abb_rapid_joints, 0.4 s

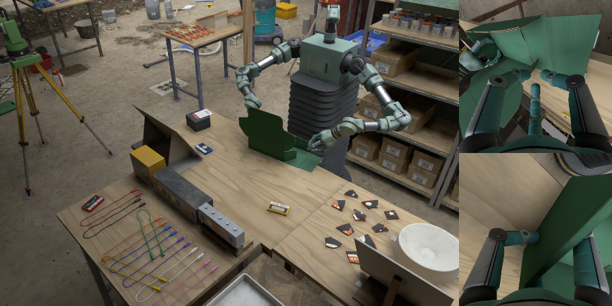R joints 73 25 -89 83 106 -98 -6, 531 -114 799, -2 2 -100, -9 100 2, 26, tips 0 -1 132, 29 17 148, -21 19 146. L joints 25 60 -33 114 103 -65 -14, 462 228 870, 33 -64 -69, -31 62 -72, 20, tips 0 18 146, 15 -9 146, -16 -9 147. Torso joints 362. Base. Camera 1852 1063 2030, -55 -58 -60, -70 71 -4
T_ROB_R: MoveAbsJ [72.6,24.5,-89.3,83.3,105.9,-97.6,-5.9], vmax, fine, tool0;
T_ROB_R: g_MoveTo 26.2;
T_ROB_R: Set_thumb [0.0,-1.3,132.4];
T_ROB_R: Set_index [29.0,17.1,148.2];
T_ROB_R: Set_middle [-21.5,18.6,146.0];
T_ROB_L: MoveAbsJ [24.8,60.2,-33.3,114.0,103.0,-64.8,-14.0], vmax, fine, tool0;
T_ROB_L: g_MoveTo 20.0;
T_ROB_L: Set_thumb [0.0,18.0,146.4];
T_ROB_L: Set_index [15.4,-8.9,146.4];
T_ROB_L: Set_middle [-15.8,-9.1,146.7];
Set_torso [362.0];
Set_base [0.0,0.0,0.0];

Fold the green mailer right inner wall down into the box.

T_ROB_R: MoveAbsJ [73.5,25.7,-90.7,87.5,105.2,-97.9,0.7], vmax, fine, tool0;
T_ROB_R: g_MoveTo 25.4;
T_ROB_R: Set_thumb [0.0,9.2,124.7];
T_ROB_R: Set_index [32.3,18.5,145.7];
T_ROB_R: Set_middle [-18.1,5.3,142.8];
T_ROB_L: MoveAbsJ [26.6,59.3,-33.8,111.4,106.5,-66.9,-17.6], vmax, fine, tool0;
T_ROB_L: g_MoveTo 20.4;
T_ROB_L: Set_thumb [0.0,17.7,146.5];
T_ROB_L: Set_index [15.3,-9.0,146.4];
T_ROB_L: Set_middle [-15.7,-9.3,146.8];
Set_base [0.0,0.1,0.0];
